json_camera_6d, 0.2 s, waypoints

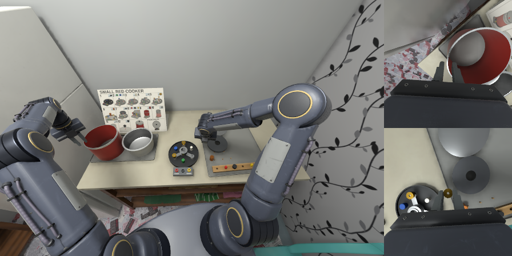R 76 68 750, 6 39 92, 99 12 -11, 22. L -574 72 666, 0 68 73, 67 -54 51, 18. Base. Head -14 47. Camera 1504, 0 -68 -74
{"right": {"position": [0.076, 0.068, 0.750], "rotation": [0.151, -0.915, 0.374, 0.987, 0.117, -0.111], "gripper": 0.022}, "left": {"position": [-0.574, 0.072, 0.666], "rotation": [-0.743, -0.488, 0.457, 0.669, -0.544, 0.506], "gripper": 0.018}, "base": [0.000, 0.000, 0.000], "head": [-0.251, 0.825]}

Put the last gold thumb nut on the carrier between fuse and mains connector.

{"right": {"position": [0.041, 0.090, 0.729], "rotation": [0.137, -0.913, 0.385, 0.990, 0.109, -0.094], "gripper": 0.000}, "left": {"position": [-0.574, 0.072, 0.666], "rotation": [-0.743, -0.488, 0.457, 0.669, -0.544, 0.506], "gripper": 0.018}, "base": [0.000, 0.000, 0.000], "head": [-0.251, 0.825]}
